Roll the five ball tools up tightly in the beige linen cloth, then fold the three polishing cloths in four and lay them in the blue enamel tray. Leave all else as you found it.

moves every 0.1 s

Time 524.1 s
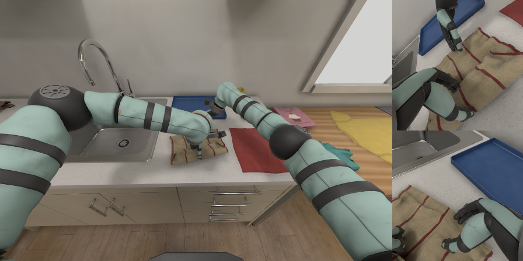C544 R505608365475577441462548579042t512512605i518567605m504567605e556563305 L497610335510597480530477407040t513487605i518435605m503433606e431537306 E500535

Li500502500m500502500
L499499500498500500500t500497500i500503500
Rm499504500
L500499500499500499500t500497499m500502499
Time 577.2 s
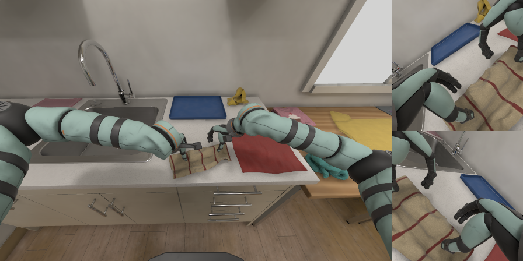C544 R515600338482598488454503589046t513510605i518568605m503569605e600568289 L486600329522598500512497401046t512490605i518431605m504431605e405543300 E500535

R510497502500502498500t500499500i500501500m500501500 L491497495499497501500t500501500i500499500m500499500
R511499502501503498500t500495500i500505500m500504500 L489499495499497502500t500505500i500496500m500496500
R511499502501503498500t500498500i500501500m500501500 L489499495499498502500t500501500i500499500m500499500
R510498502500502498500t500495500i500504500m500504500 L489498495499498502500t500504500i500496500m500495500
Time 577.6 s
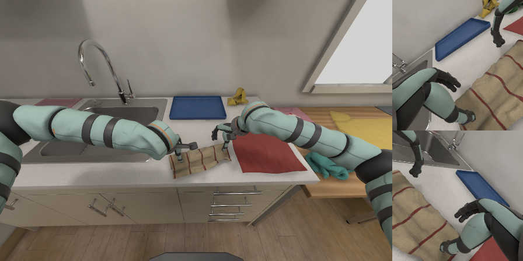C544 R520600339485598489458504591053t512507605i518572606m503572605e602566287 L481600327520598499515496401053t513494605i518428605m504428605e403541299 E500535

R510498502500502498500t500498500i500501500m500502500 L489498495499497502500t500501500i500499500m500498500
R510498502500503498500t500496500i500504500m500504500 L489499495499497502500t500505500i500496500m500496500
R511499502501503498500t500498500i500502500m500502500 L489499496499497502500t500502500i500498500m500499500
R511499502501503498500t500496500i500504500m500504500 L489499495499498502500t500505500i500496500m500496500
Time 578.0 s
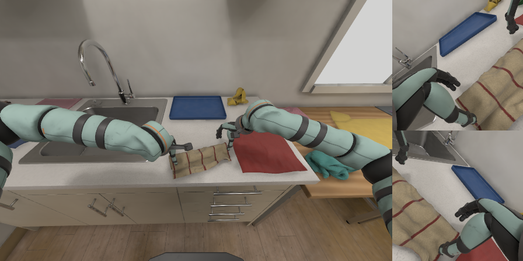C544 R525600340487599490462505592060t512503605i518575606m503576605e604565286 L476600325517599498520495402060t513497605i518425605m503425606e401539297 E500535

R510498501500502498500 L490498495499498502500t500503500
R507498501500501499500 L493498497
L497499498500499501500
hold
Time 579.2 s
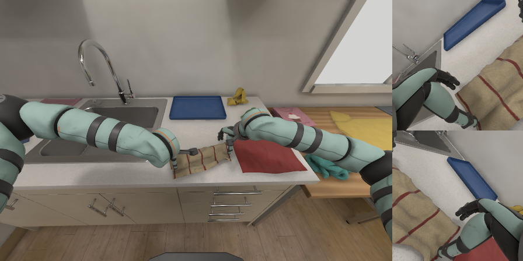C544 R526605340493600496470502595065t512500605i518578606m503578605e603567286 L475605325508600500529498404066t513500605i518422605m503422605e407539301 E500535

R498506498501501499500t500499500i500501500 L501506499t500501500
R499505499t501503500i500498500m500498500 L500506498501500501500t500497500i500502500m500501500
R499505499t500501500i500500499m501500500 L500506499t500499500i500499500m500500499
R499506499501500500500t500503500i500498500m500499500 L500505499t500497500i500502500m500501500
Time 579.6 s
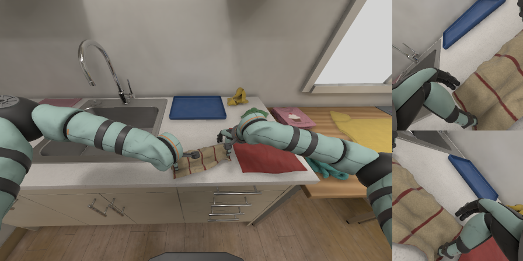C544 R526608340494600497471501596063t513501605i518577605m503578605e602568286 L476608325506600501529499404064t513499605i518423605m503422605e409541302 E500535

R500506498t500499500i500501500m500501500 L500505499500500501500t500501500i500499500m500499500
R500506498501500499500 L500506499
R499505499 L500505499
R499502499 L500502499501500500500
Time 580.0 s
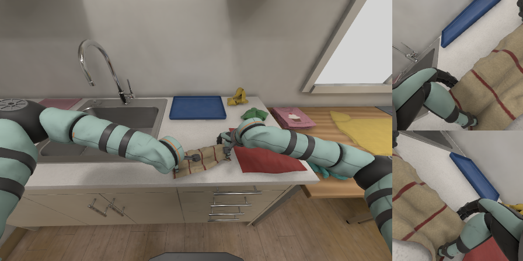C544 R526611340495600498471500596064t513501605i518578605m503578605e602571286 L476611325505600501529499404065t513499605i518422606m503421605e410543302 E500535

hold
Lt500498500i500502500m500501500
Lt500493500i500504500m500503500
Rt500501500i500498500m500497500 Lt500489501i499507501m500504500
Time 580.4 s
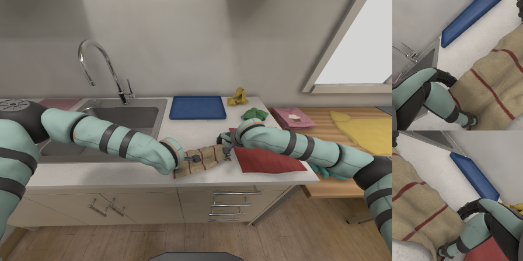C544 R525611340495600498471500596065t512501605i518578605m503578605e602571286 L476611325505600502529500404062t513497605i518424605m503422605e410543302 E500535

Rt500502500m500499500 L500499499t501487500i499509500m500506500
Rt500508500i500495500m500497500
Rt501513500i500491500m500495500 Lt500496499m500504499
R499499499t501514500i500491500m500494500 Lt500498499i500503499m500505499
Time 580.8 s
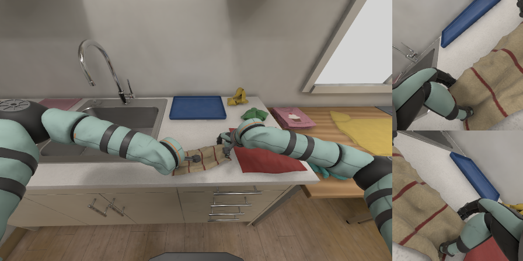C544 R525611340495600498471500596053t513508605i518572605m504575605e602571286 L476611325505600502529500404043t513485605i517432606m504428605e410543302 E500535

Rt500512499i500491500m500493500 Lt500502500i501500500m500503500
Rt500507499i500493500m500493500 Lt500506500i501496500m500499501
Ri500494499m500493499 Lt499509500i500494500m500496501
Rm500494500 Li500495500
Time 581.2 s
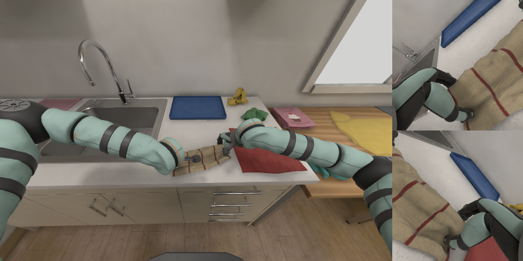C544 R525612340495600498471500596033t513519604i518562605m504566605e602571286 L476611325505600502529500404048t513490605i518430605m504429605e410543302 E500535

Ri500498500m500496500
Rt499499500m500497500 Lt500502500
hold
Ri500499500 Lt500498500i500502500m500502500
R499498499t500497500i500502500m500501500 Lt500494500i500503500
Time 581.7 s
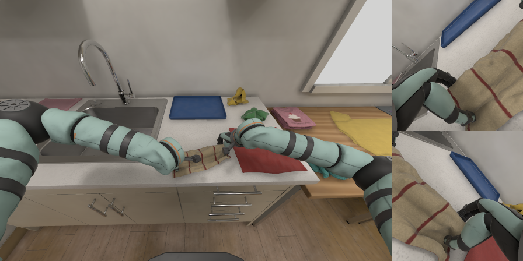C544 R525612340495600498471500596030t513518604i518560605m504562605e602571286 L476611325505600502529500404053t513493605i518428605m503428606e410543302 E500535

Rt500493500i500507500m500506500 Lt501489500i500506500m500503500
Rt500491500i500510500m500509500 Lt501486499i500508500m500505499
Rt500492500 Lt500491499
Li500505499m500505499
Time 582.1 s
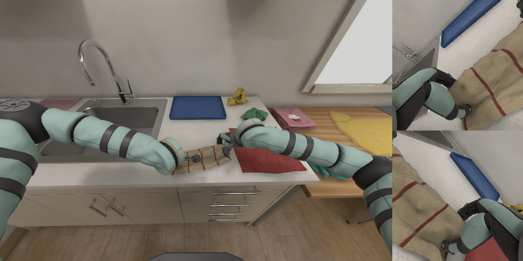C544 R525611340495600498471500596048t512509604i518570605m504570605e602571286 L476611325505600502529500404034t513481604i518436605m504433605e410543302 E500535

L500499499m500504500
Lt500501500
hold
Rt500502500i500498500m500498500 L500498499m500501500
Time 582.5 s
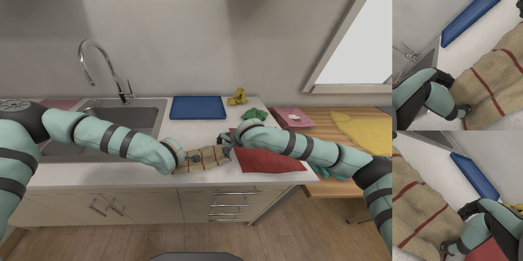C544 R525611340495600498471500596050t513508604i518571605m504571605e602571286 L476612325505600502529500404032t513481604i518438604m504436605e410543302 E500535

Rt500506500i500497500m500499500 Lt500502501i500499501m500500501
Rt501511500i500493500m500497500 Lt500506501i500496501m500497501
Rt501514499i500492500m500496500 Lt500507500i500494500m500495500
Rt500509500m500496500 L500499499t500506500
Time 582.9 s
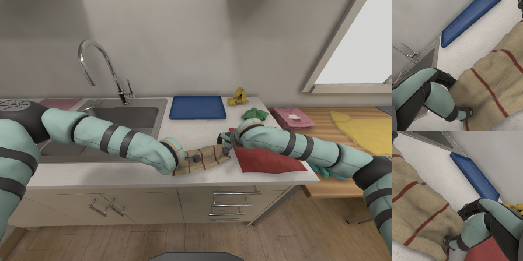C544 R525611340495600498471500596033t513520604i518563605m504567605e602571286 L476611325505600502529500404041t513487604i518433605m504433605e410543303 E500535

Rm500496500
Rt500501500i500498500m500496500 Li500499500
Ri500498500
Rt500499500m500498500 Lt500498500i500502500m500502500
R499499499t500497500i500501500 Lt500494500i500503500m500501500
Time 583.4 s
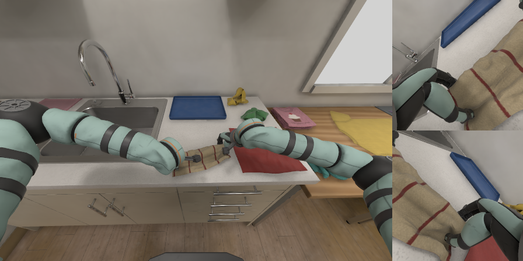C544 R525611340495600498471500596027t513522604i518560605m504563605e602571286 L476612325505600502529500404045t513490604i518431605m504432605e410543303 E500535

Rt500494500i500504500m500502500 Lt501489499i500506500m500503500
Rt500492500i500505500m500504500 Lt501486498i500509500m500504500
Ri500504500 Lt500490498i500507499m500504499
Lt500496500i500504500m500504500
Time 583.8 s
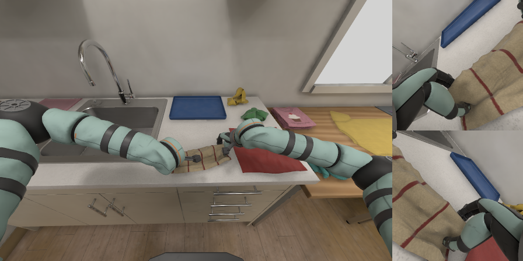C544 R525612340495600498471500596038t513514604i518565605m504565605e602571286 L476612325505600502529500404026t513476603i518440605m504436605e410543303 E500535

Rt500501500i500499500m500498500
Rt500506500i500497500m500499500 Lt500503500i500499500
R499498499t500510499i500494499m500497500 L500499500t500506501i500497500m500499500
Rt501513498i500492499m500496499 Lt499508501i500496500m500498500
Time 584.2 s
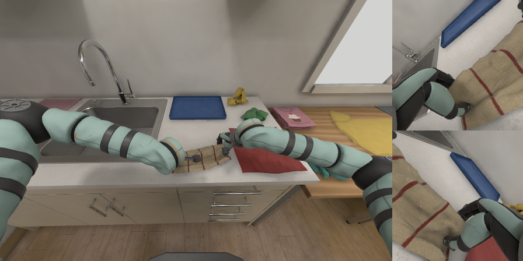C544 R525612340495600498471500596032t513519604i518562605m504564605e601571286 L476612325505600502529500404027t513478604i518440605m504438605e410543303 E500535

Rt500508499 L500498499
Rt500503500i500498500m500498500 Lt500504500
Rt500499501m500499501
Rt500498501 Lt500498500i500502500m500502500
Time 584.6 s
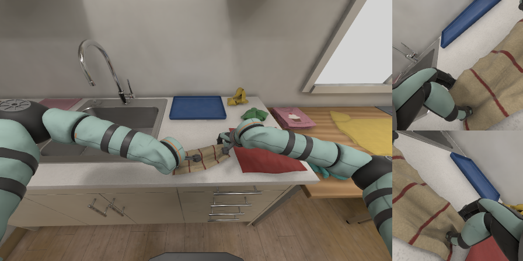C544 R525611340495600498471500596021t513525603i518557605m504561605e601571286 L476611325505600502529500404035t513485604i518437605m504436605e410543303 E500535

Rt500497500i500501500 L500499499t500494499m500501500
Rt499495501i500503501 Lt501489499i500505500m500502500
Rt499494501i500503501m500501500 Lt501486497i500507499m500504499
Rt500498501i500500501m500498500 Li500507499m500504499
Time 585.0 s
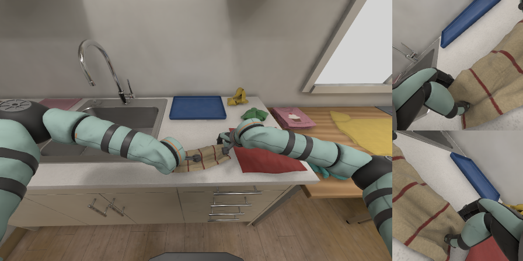C544 R525611340495600498471500596028t513520604i518560605m504561605e601571286 L476612325505600502529500404019t513473603i518443604m504440604e410543303 E500535

R499499499i500499500 Lt500491498i500506499m500505499
Lt500496500
Lt500500501i500501500m500502500
Lt500502501
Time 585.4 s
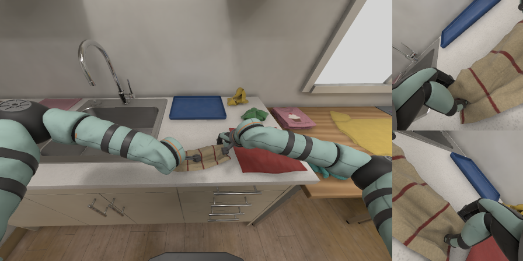C544 R525612340495600498471500596026t513520605i518559605m504559605e601571286 L476612325505600502529500404011t513469602i518446604m504444604e410543303 E500535

Lt500503501i500499501m500501501
Lt500503501
Lt500503501
hold
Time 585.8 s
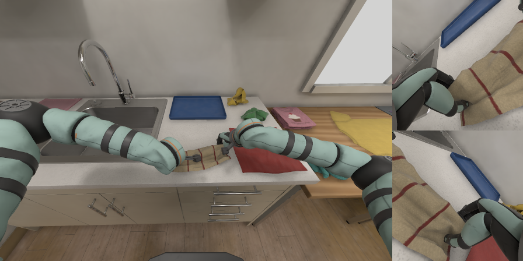C544 R525612340495600498471500596026t513520605i518559605m504558605e601571286 L476612325505600502529500404014t513472604i518445605m504445605e410543303 E500535

hold
Rt500502500i500498500m500498500
Rt500506499i500497499m500499500 L501499499t500502500i500499500
R499498499t501512497i500493498m500497499 Lt500503500
Rt501515495i500490497m500495498 L500498499t500504500m500499500
